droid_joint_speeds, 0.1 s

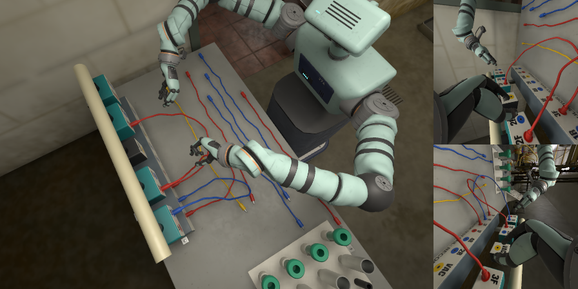R joints 112 73 -75 88 129 -47 -54, 683 -158 258, 69 7 -72, 0 99 10, 12, tips 13 22 104, 13 56 105, 6 36 63. L joints 121 63 -85 88 120 -40 -42, 684 67 259, 69 -7 -72, 0 100 -10, 12, tips 12 -22 104, 13 -56 105, 5 -36 62. Torso joints 130. Base. Camera 713 270 912, -15 -30 -94, -87 50 -2

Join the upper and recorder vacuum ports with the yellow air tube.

[-0.15, -0.13, 0.06, -0.29, 0.18, -0.06, -0.26, 0.86, 0.000, 0.000, 0.000, 0.000, 0.000, 0.000, 0.000, 0.000, 0.000, -0.10, -0.23, 0.04, -0.32, 0.11, -0.07, -0.17, 0.85, 0.000, 0.000, 0.000, 0.000, 0.000, 0.000, 0.000, 0.000, 0.000, 0.000, -0.079, 0.037, 0.00]
